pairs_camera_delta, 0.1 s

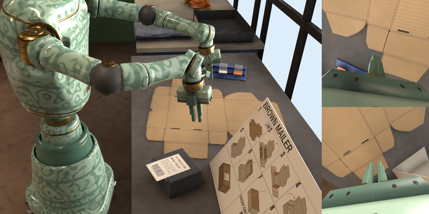R 128 38 1190, 15 84 51, 92 7 -39, 12. L 225 -138 1534, 20 83 51, -98 12 19, 0. Base. Camera 794, 0 -83 -55

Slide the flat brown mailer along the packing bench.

R: position x=+41 y=+50 z=-21 rotation rx=-1.5 ry=-8.5 rz=-7.9 grip=-12 | L: position x=+0 y=+0 z=+0 rotation rx=+0.0 ry=+0.0 rz=+0.1 grip=+1 | base forward=+0 left=+0 turn_left=+0.0
